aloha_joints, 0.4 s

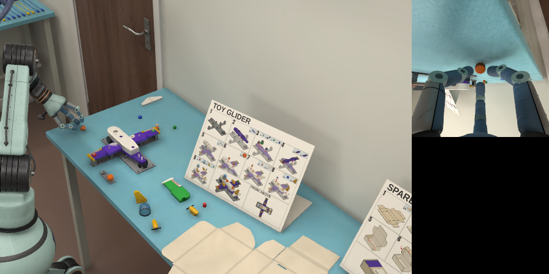R joints -62 39 93 -57 72 78, 355 365 36, 52 -47 -71, 85 41 35, 28, tips 0 -22 146, 19 11 146, -19 11 146. Torso joints 157. Base. Camera -409 -1443 1300, 51 64 -57, 79 -62 0
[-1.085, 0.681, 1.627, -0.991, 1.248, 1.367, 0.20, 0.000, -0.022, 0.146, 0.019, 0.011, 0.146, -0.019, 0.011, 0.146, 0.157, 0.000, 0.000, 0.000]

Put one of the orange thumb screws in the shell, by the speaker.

[-1.080, 0.674, 1.646, -1.006, 1.229, 1.378, 0.21, 0.000, -0.023, 0.147, 0.020, 0.011, 0.147, -0.020, 0.011, 0.147, 0.157, 0.000, 0.000, 0.000]
